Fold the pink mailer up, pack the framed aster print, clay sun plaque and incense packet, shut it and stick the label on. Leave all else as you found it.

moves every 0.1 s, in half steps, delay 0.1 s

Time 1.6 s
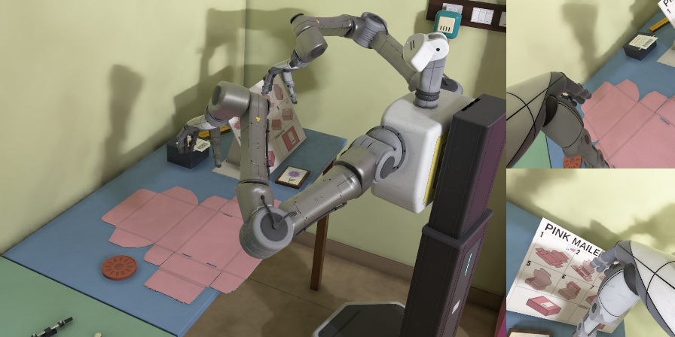C531 R523688695500600500424500565104t509490633i525612635m507613635r489613631e603643742 L469689590500600500576500435104t509510633i525388635m507387635r489387631e512694508

R502460500e498464500 L502460500e498462500
R502462502e498464500 L502460502e500460500
R504458501e498462500 L504456501e498458500
R504458501e498462500 L504456499e498458500
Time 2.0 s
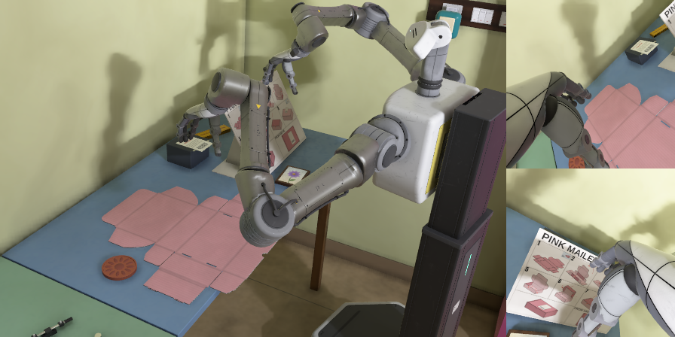C531 R523680695500600500424500565104t509490633i525612635m507613635r489613631e603635742 L469680590500600500576500435104t509510633i525388635m507387635r489387631e512685508

R504458499e498462498 L504458499e500460500
R504460499e498464498 L504460499e498462500
R502464500e498468498 L502462500e498464502
R502466502e496470501 L502466502e498466502
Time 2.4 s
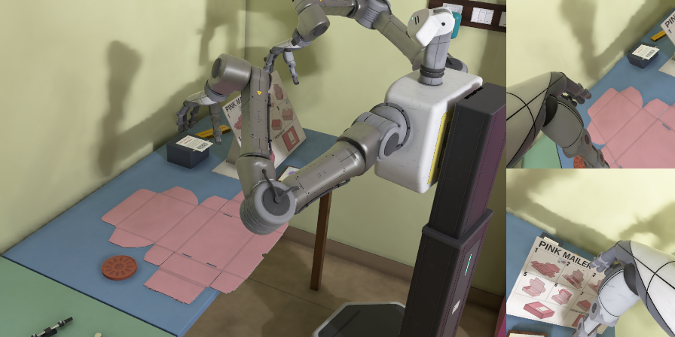C531 R523671695500600500424500565104t509490633i525612635m507613635r489613631e603626742 L469672589500600500576500435104t509510633i525388635m507387635r489387631e512677508

R504460501e498464500 L504460501e500460500
R504458499e498460498 L504456499e500458500
R504458499e498462498 L504458499e498460500
R504460499e498464498 L504460499e498462502
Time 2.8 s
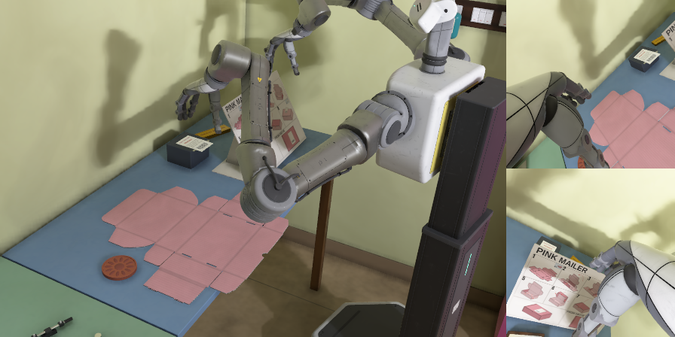C531 R523663695500600500424500565104t509490633i525612635m507613635r489613631e603618742 L469663589500600500576500435104t509510633i525388635m507387635r489387631e512668508

R502462502e498466500 L504460501e498462502
R502462502e496464501 L504460501e500460500
R504456499e498460498 L504456501e500456500
R504456499e498462498 L504456499e498458500
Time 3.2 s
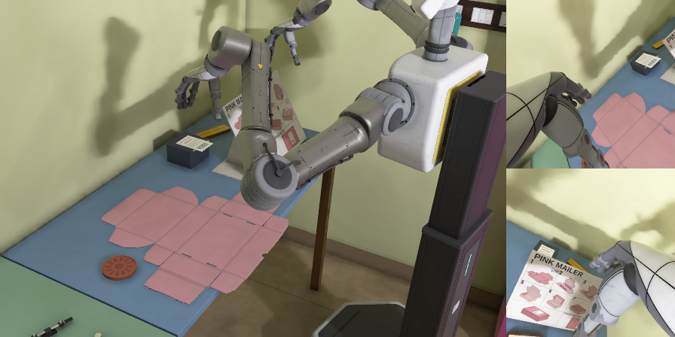C531 R523654695500600500424500565104t509490633i525612635m507613635r489613631e603610742 L469655590500600500576500435104t509510633i525388635m507387635r489387631e512660508

R504460499e498466500 L504460499e498462502
R504462501e498464500 L502460500e498462502
R504460501e498462500 L502460502e500460500
R504458501e498462498 L504458501e500458500
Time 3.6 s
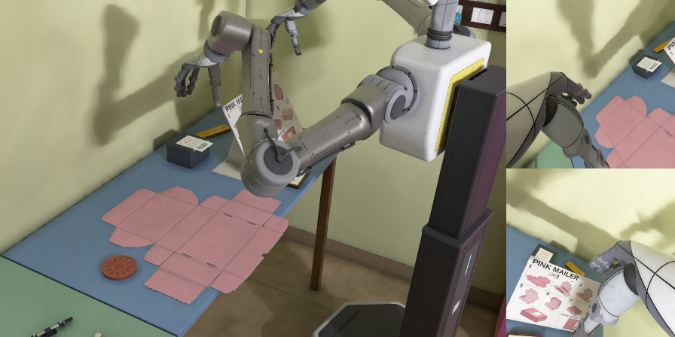C531 R523646695500600500424500565104t509490633i525612635m507613635r489613631e603601742 L468646590500600500576500435104t509510633i525388635m507387635r489387631e512651508

R504458499e498462498 L506456499e498458500
R504462499e496466499 L504460499e498462502
R504458499e496464499 L504458499e498460502
R502458502e498462498 L504456501e498458500
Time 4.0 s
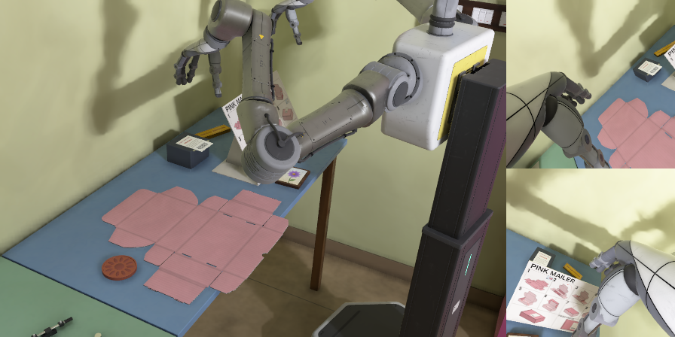C531 R523637695500600500424500565104t509490633i525612635m507613635r489613631e603592742 L469638590500600500576500435104t509510633i525388635m507387635r489387631e512643508

R504462501e498464498 L504460501e500462500
R504464499e496466501 L504464499e500464500
R504468499e496466501 L504468499e502468500
R504474499e496474501 L504474499e502474500
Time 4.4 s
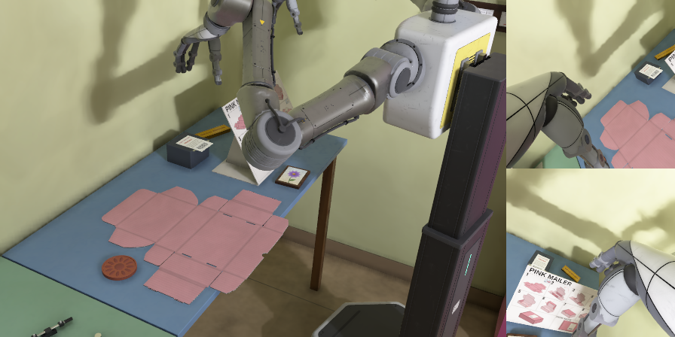C531 R523629695500600500424500565104t509490633i525612635m507613635r489613631e603584742 L469630589500600500576500435104t509510633i525388635m507387635r489387631e512635508

R504482501e498484500 L504482501e500482500
R504490501 L504488501
hold
hold
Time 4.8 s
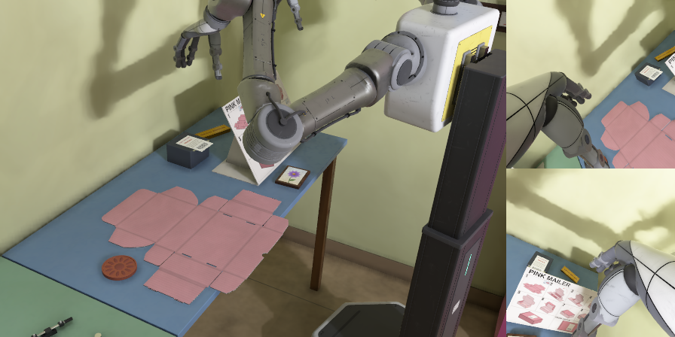C531 R523626695500600500424500565104t509490633i525612635m507613635r489613631e603580742 L469627590500600500576500435104t509510633i525388635m507387635r489387631e512631507

hold
hold
B499504502
B497511505
B494520508
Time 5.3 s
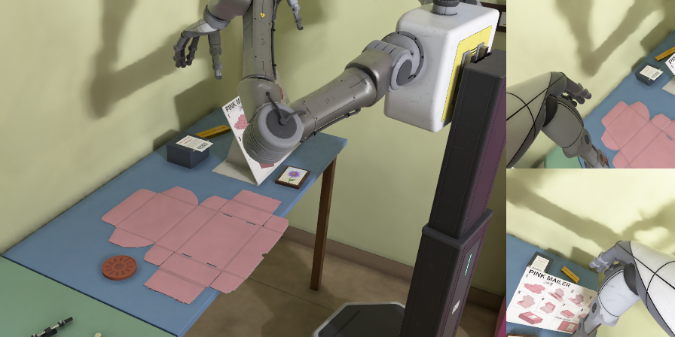C531 R523626695500600500424500565104t509490633i525612635m507613635r489613631e602580742 L469627589500600500576500435104t509510633i525388635m507387635r489387631e512630507

B491529511
B489537514
B488543517
B486548519
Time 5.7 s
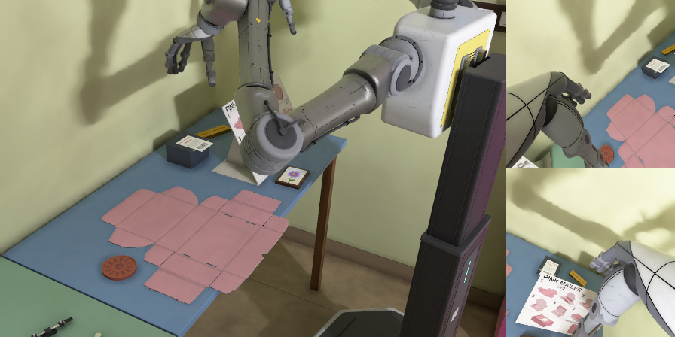C531 R517626683500600499422500563104t509490633i525612635m507613635r489613631e593579729 L465626576500600500578500437104t509510633i525388635m507387635r489387631e511631491

B484553521
B483556522
B482558523
B482558523
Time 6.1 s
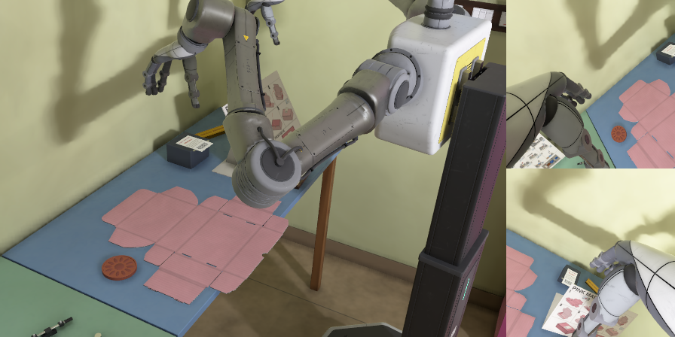C531 R501626651500600500418500557104t509490633i525612635m507613635r489613631e576579705 L457627540500600500582500443104t509510633i525388635m507387635r489387631e509631463

B483556523
B484554522
B485550520
B487545518
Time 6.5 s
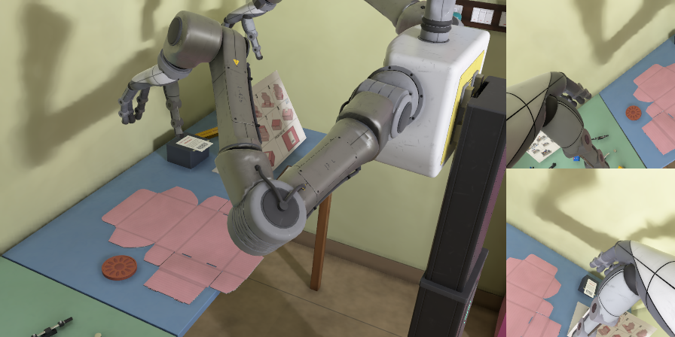C531 R489626617500600500414500551104t509490633i525612635m507613635r489613631e560580677 L452627504500600500586500448104t509510633i525388635m507387635r489387631e509630431

B489538516
B491531512
B493523509
B496515506
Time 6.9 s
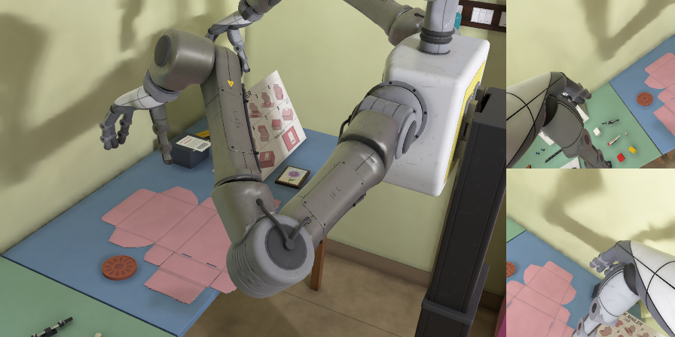C531 R481626594500600500412500547104t509490633i525612635m507613635r489613631e550580658 L450627479500600500588500452104t509510633i525388635m507387635r489387631e510630409

hold
hold
hold
hold
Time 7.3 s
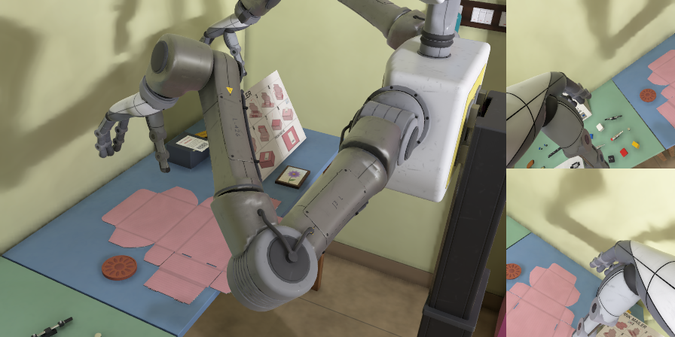C531 R480626589500600500411500546104t509490633i525612635m507613635r489613631e547580653 L450627474500600500588500453104t509510633i525388635m507387635r489387631e510630404

hold
hold
R502498498 E492502
E468509
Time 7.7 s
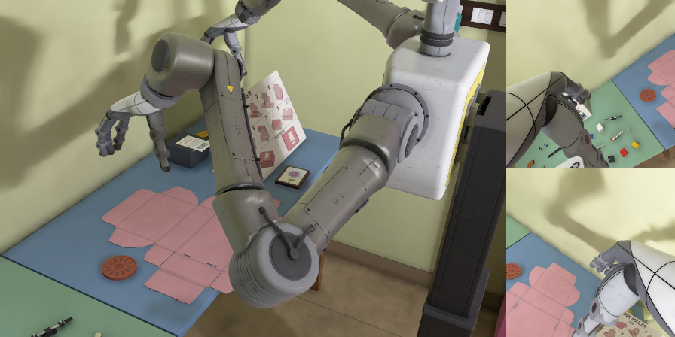C531 R480626589500600500411500546104t509490633i525612635m507613635r489613631e547580653 L450627474500600500588500453104t509510633i525388635m507387635r489387631e511631404

E435519
E406527
E392531
E399529
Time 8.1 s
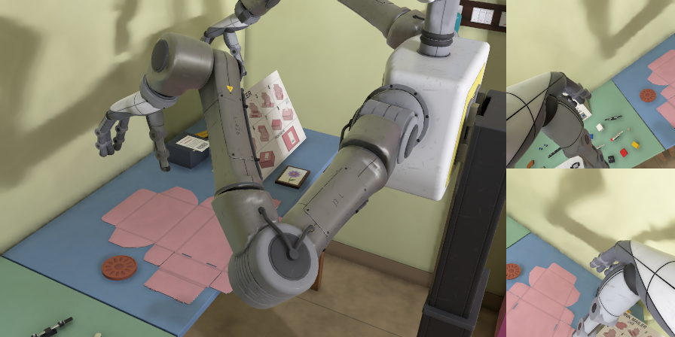C531 R480626590500600500411500546104t509490633i525612635m507613635r489613631e547580653 L450627474500600500588500453104t509510633i525388635m507387635r489387631e510630404

E426521
R504498500
hold
hold
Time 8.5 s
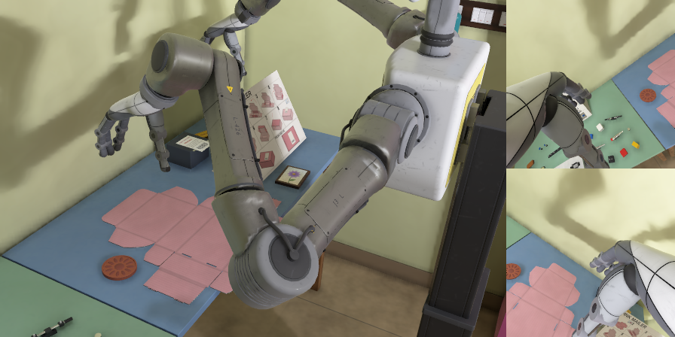C531 R480626589500600500411500546104t509490633i525612635m507613635r489613631e547580653 L450627474500600500588500453104t509510633i525388635m507387635r489387631e511630404

hold
hold
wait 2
R503500501
R502506496496502501500
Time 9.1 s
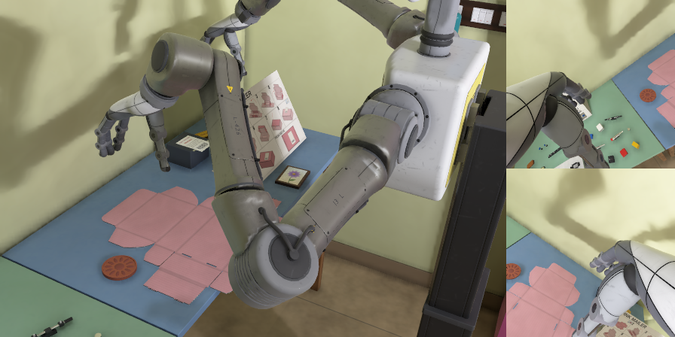C531 R480626589500600500411500546104t509490633i525612635m507613635r489613631e547580653 L450627474500600500588500453104t509510633i525388635m507387635r489387631e511630404

R498518489487504502500
R494534480477508501500e493528504
R490548471468512502500e492536506
R488558460458514502500e491548508
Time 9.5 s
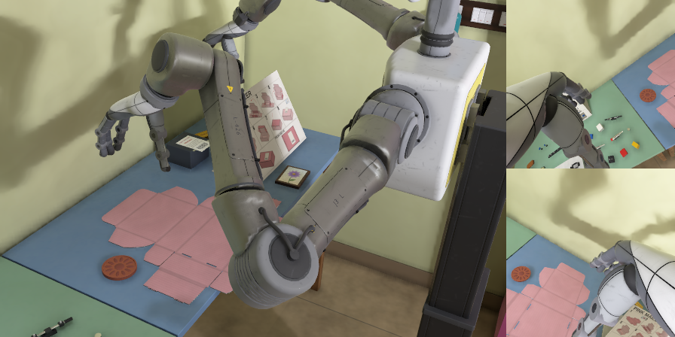C531 R478632585500599488414506550104t509490633i525612635m507613635r489613631e546583654 L450627474500600500588500453104t509510633i525388635m507387635r489387631e510630404

R488566450450520500500e491562511
R489574445440526497500e494570513
R491578436431532493500e497580514
R495578431421538490500e498596511
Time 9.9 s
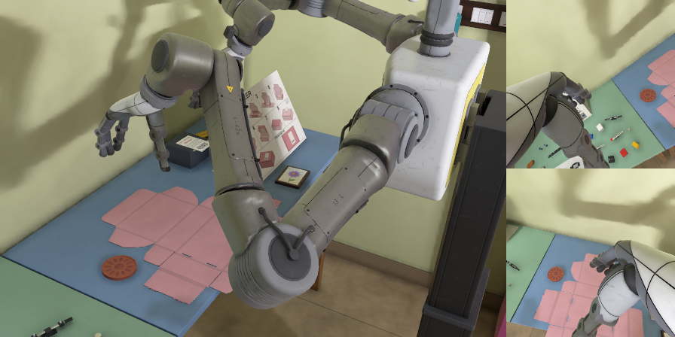C531 R475645574497590456421525556104t509490633i525612635m506613635r489613631e545595656 L450627474500600500588500453104t509510633i525388635m507387635r489387631e511630404

R500576428414544483500e504602514
R503574428407550476500e511612509
R505568432401556467500e516618506
R508560440397560458500e526622502
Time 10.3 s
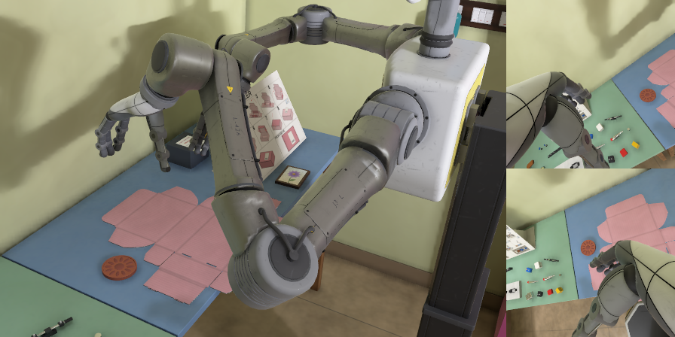C531 R473662554481541411451575545104t509490633i525612635m506613635r489613631e545616658 L450627474500600500588500453104t509510633i525388635m507387635r489387631e510631404

R512560449392562450500e534630497
R513556462387564443500e544630494
R516556477386564437500e550626488
R519560489385562432500e559626480
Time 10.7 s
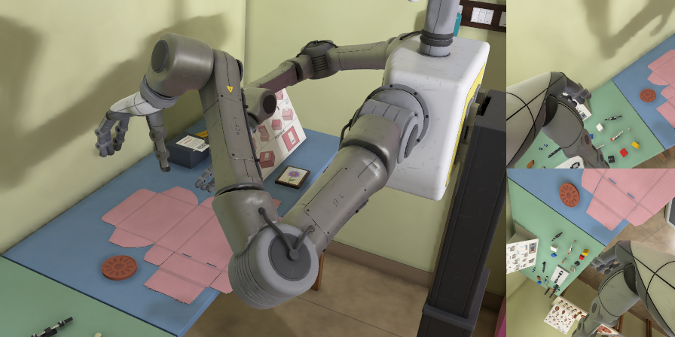C531 R473672544442484420497598482104t509490633i525612635m506613635r489613631e552642657 L450627474500600500588500453104t509510633i525388635m507387635r489387631e511631404

R523562502384560431500e565622476
R530566509381556430500e573616468
R539570515381554433500e575606464
R546576522381554437500e575594462
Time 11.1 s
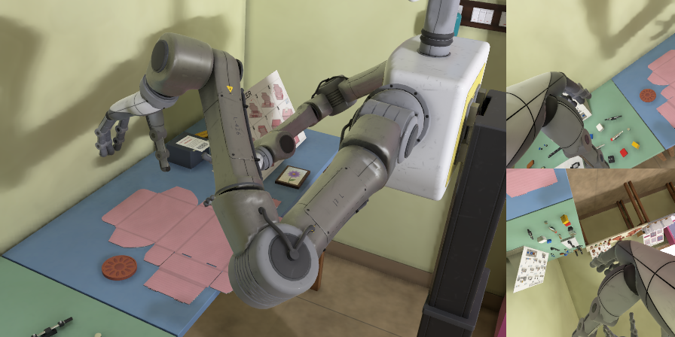C531 R476686548406478475513543411104t509490633i525612635m506613635r489613631e566669652 L450627474500600500588500453104t509510633i525388635m507387635r489387631e511630404

R553578525383552443500e580588458
R559576528388548452500e583578454
R564574527394548460500e583570452
R567570528400548466500e579562449
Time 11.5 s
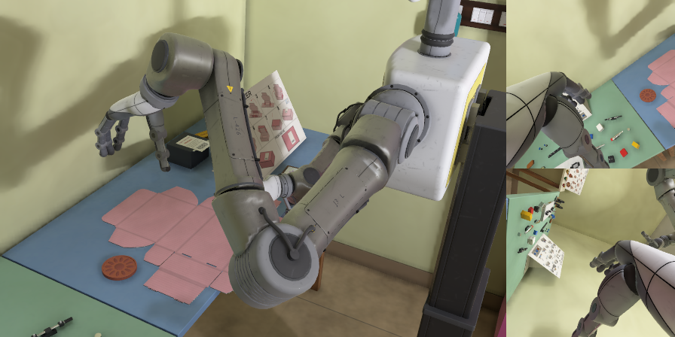C531 R486704555403518515479461410104t509490633i525612635m506613635r489613631e583687644 L450627474500600500588500453104t509510633i525388635m507387635r489387631e510630404

R570566525407546473500e575554450
R570560523417544481500e572544452
R568552519428542486500e564536452
R566544516438538491500e558530457
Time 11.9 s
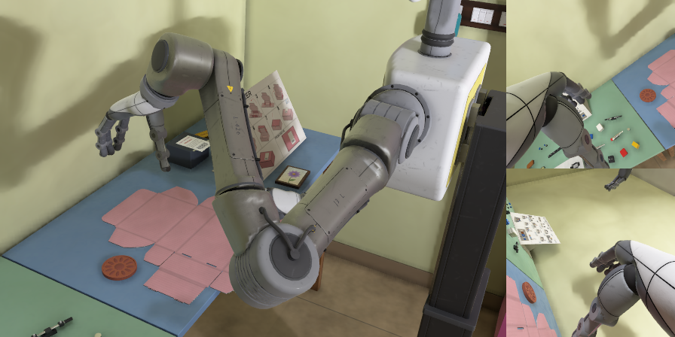C531 R501719560416550522445425464104t509490633i525612635m506613635r489613631e600699634 L450627474500600500588500453104t509510633i525388635m507387635r489387631e510630404

R560538515450534493500e549524462
R552530513460530493500e540518466
R543522510469524497500e532514472
R531516506480518499500e522510478
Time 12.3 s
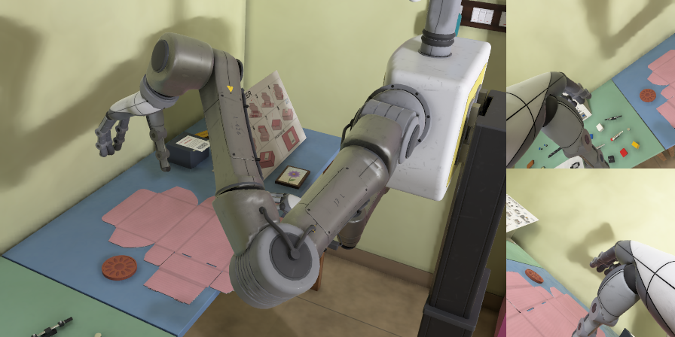C531 R513728563424563519437422506104t509490633i525612635m506613635r489613631e611704627 L450627474500600500588500453104t509510633i525388635m507387635r489387631e510630404

R519508504490512499500e510506486
R508502502494506499500e503502493
hold
R501498502500500500500
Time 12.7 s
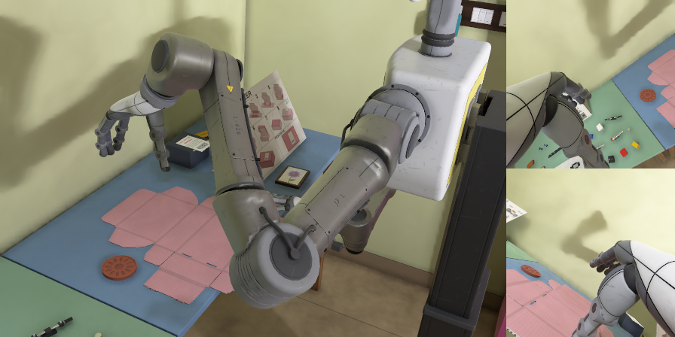C531 R516730563426565519438424517104t509490633i525612635m506613635r489613631e614705624 L450627474500600500588500453104t509510633i525388635m507387635r489387631e510630404

hold
R504498502
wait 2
R506498501
hold
R504498502
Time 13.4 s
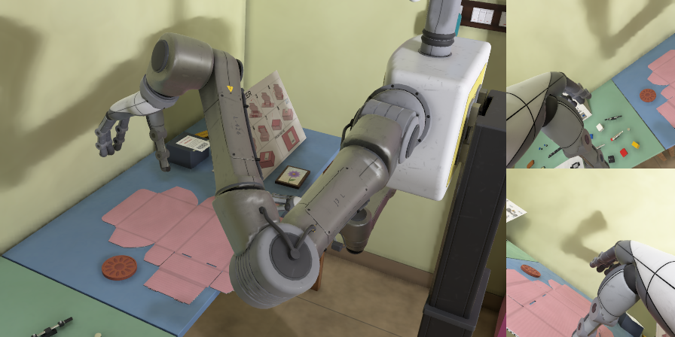C531 R517729564426565520438424517104t509490633i525612635m506613635r489613631e615705624 L450627474500600500588500453104t509510633i525388635m507387635r489387631e510630404

hold
hold
L508528533500512500500t500497501i500503501m500503500r500503500
L511558563500522500500t500496501i500502501m500501500r500504500
L511570574501526502500t500483503i500509502m500505500
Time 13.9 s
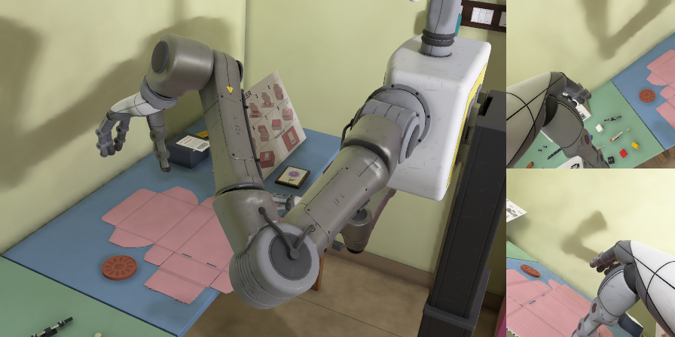C531 R517729564426564520438424517104t509490633i525612635m506613635r489613631e615705624 L450629477500600500587500450104t509509633i525388635m506388635r489388631e510631404

L512570576501526502500t500499500i500501500m500502500
L512570576503526501500t499496501i500499500m500502500
L514570575503526501500t499486501i500503501m500505501e480546528
L513570573503526501500t500504499i500495498m500499500
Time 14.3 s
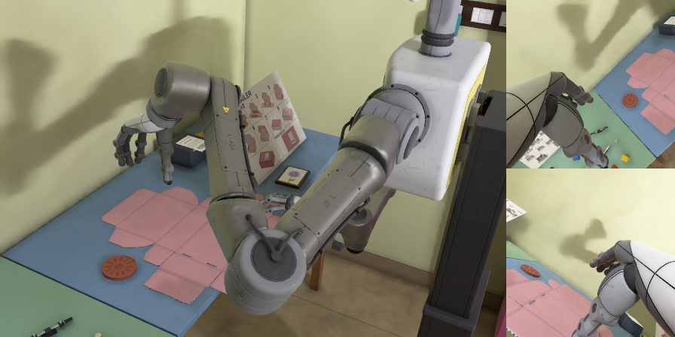C531 R517729564426565520438424517104t509490633i525612635m506613635r489613631e615705624 L452645493500600500576500435093t510503635i525396637m506392635r489391631e507637408

L511570574503526501500t499503499i500496499m500501500
L511570574503526501500t498512497i500495498m500498499
L512570576503526501500i500499499
L512570576502526503500
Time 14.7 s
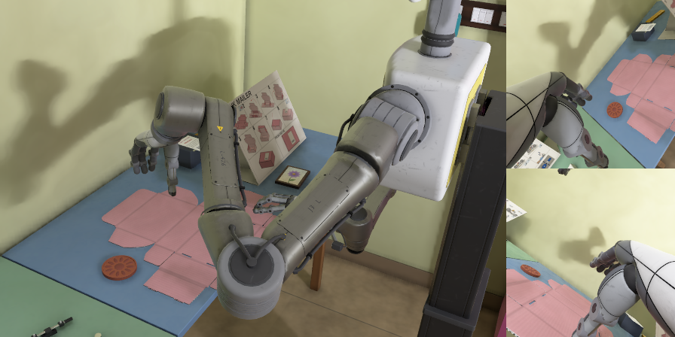C531 R517729564426565520438424517104t509490633i525612635m506613635r489613631e615705624 L454661509501600500562500421094t510502635i525392636m506393635r489391631e502647415

L511570574502528503500e484560552
L511570574503528501500e486560555
L511570574503526501500
L512570576503526501500
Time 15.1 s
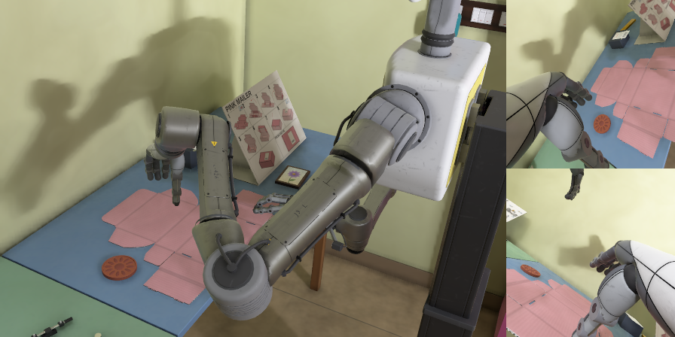C531 R517729564426565520438424517104t509490633i525612635m506613635r489613631e615705624 L455676525500600501544501410098t509506633i525392635m506392635r489391631e497658426

L514570575501526502500
L511570574501526502500
L511570574503526501500
L511570574503526501500
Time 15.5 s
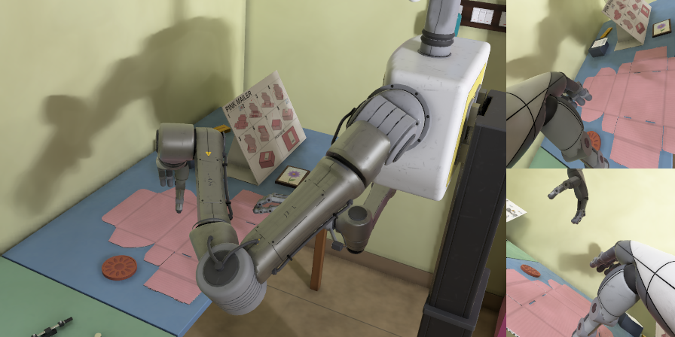C531 R517729564426565520438424517104t509490633i525612635m506613635r489613631e615705624 L457692541501600501526501403098t509506633i525392635m506392635r489391631e494667439

L511570574502526503500
L511570574502526503500
L511570574503526501500
L511570574503526501500
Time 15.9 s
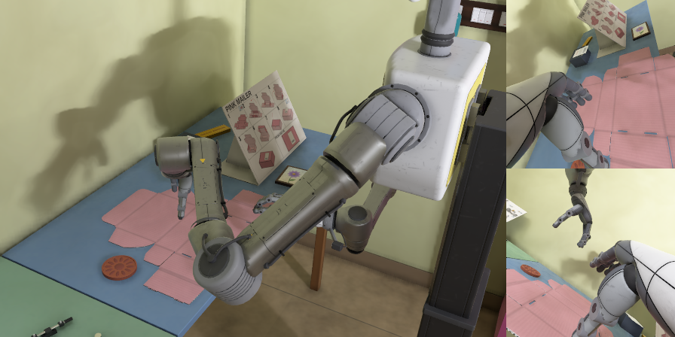C531 R517729564426565520438424517104t509490633i525612635m506613635r489613631e615705624 L459708557501600502506502400098t509506633i525392635m506392635r489391631e492674452

L511570574501526502500
L511570574501524502500
L512570576503524501500
L511570574504526502500
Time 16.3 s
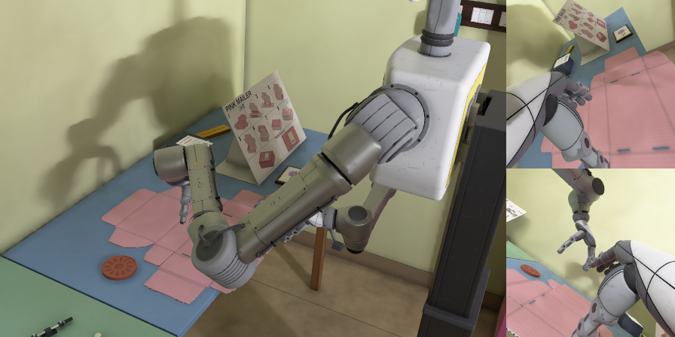C531 R517729564426565520438424517104t509490633i525612635m506613635r489613631e615705624 L461723573501600502487502401098t509506633i525392635m506392635r489391631e490678468

L509564568502524503500
L509538542501514502500
L506512516501506502500
hold
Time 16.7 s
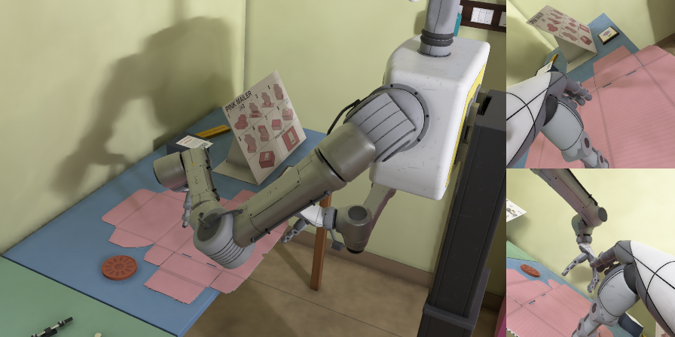C531 R517729564426565520438424517104t509490633i525612635m506613635r489613631e615705624 L462736586502600503471503404098t509506633i525392635m506392635r489391631e489680483

hold
hold
hold
hold
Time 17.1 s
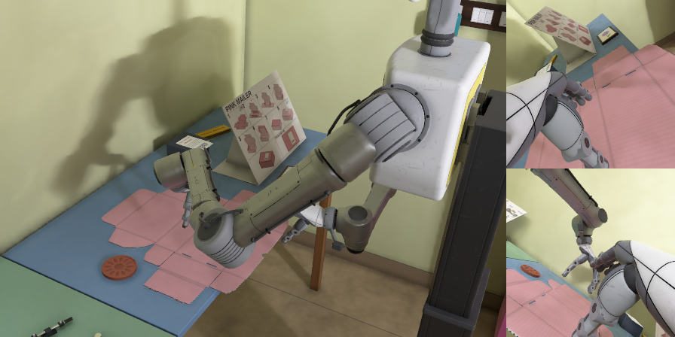C531 R517729564426565520438424517104t509490633i525612635m506613635r489613631e615705624 L462736586501600503471503404098t509506633i525392635m506392635r489391631e489680483

L503496501
hold
hold
hold
R500528500502500503500t500503501i500497501m500496500r500496500 L508532494
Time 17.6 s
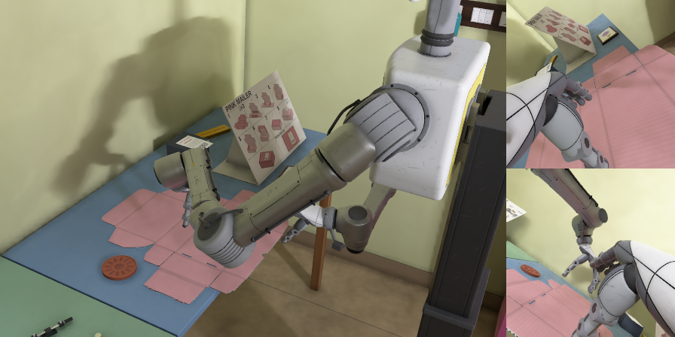C531 R517729564426565520438424517104t509490633i525612635m506613635r489613631e615705624 L462736586501600503471503404098t509506633i525392635m506392635r489391631e489680483

R497558499502500506500t501507501i500493501m500493500r500493500 L514566493500502500500
R494570499502502506500t501509500i500490500m500490500r500491500 L516578492
R494568499502502506500t502510500i500490499m500490500r500490500 L512574492
R496568498502500506500t502509500i500491499m500490500r500490500 L508562494
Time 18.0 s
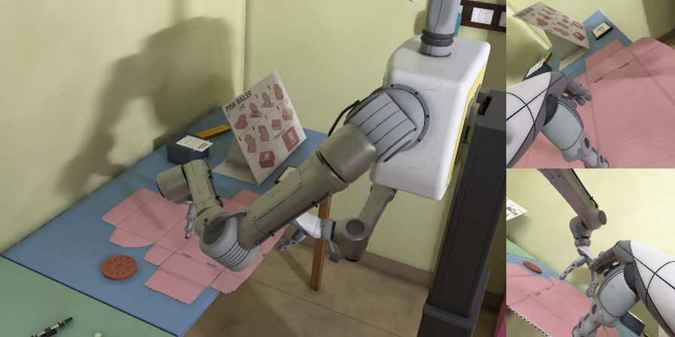C531 R516739564424561521441421516092t510497634i525604636m506606635r489606631e613706621 L464748585501600503470503405098t509506633i525392635m506392635r489391631e493683484

R497564499501500504500t502510500i500491500m500490500r500489500 L505548497
R497556502501500504500t502510500i500490500m500489500r500489500e476504478 L504534499
R495548503502500506500t502510500i500490500m500489500r500489500 L502526499
R493542504503500505500t502510500i500490500m500489500r500490500 L502528496
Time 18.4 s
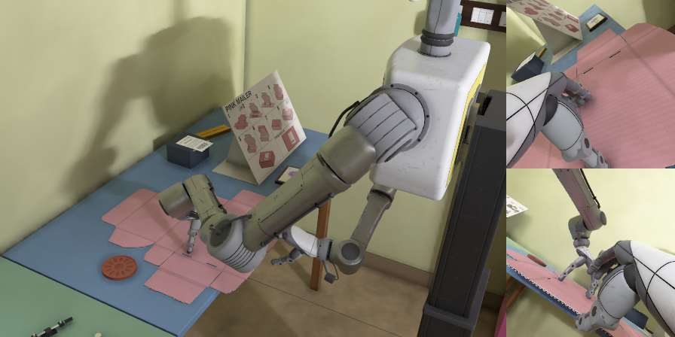C531 R515753564421557522445418516066t512509634i525592635m506592635r489592631e609708615 L465758585501600503470503405100t509508633i525392635m506392635r489391631e496686487

R491534504502500503500t502510500i500490500m500489500r500490500 L500534493m500499501
R481520508t502509500i500489500m500489500r500489500 L500534493t501496501
R474506512t501509500i500489500m500489500r500489500 L499534491t501494502
R478492510t501509500i500495500m500495500r500495500 Lm500497502
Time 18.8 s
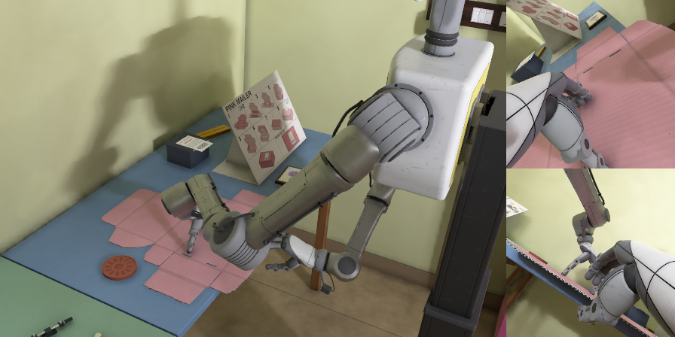C531 R513760565419553523449415514040t514522634i525578635m506578635r489579631e605708611 L466759586499600503470502405101t509510632i525392635m507393634r489391631e496686489

R484480508t500503500i500496500m500496500r500496500 Lt501493502
R487470506499500496500t500503500 Lt501492502m499497503
R489464505498500494500r500496500 Lt501492502m499496503
R487460506497500492500t501513497i499495499m500497499r500496500 Lt501491502
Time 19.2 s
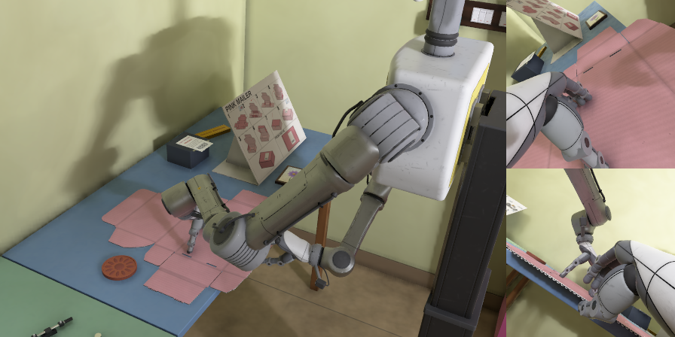C531 R509757567420555523447417514029t515526634i525571635m506571635r489571631e605707614 L465759586499600503471502404101t509509633i525392635m507393634r489391631e496686489

R484460508497500488500t502523494i499490497m500495498 Lt501491502
R478460510494500484500t502523493r500498500 Lt501491502m498496502
R476464511494500484500t501518495i500494498m500496499r500498500 Lt501490502
R483476507496500491500t499495502i501508503m500504502r500503500
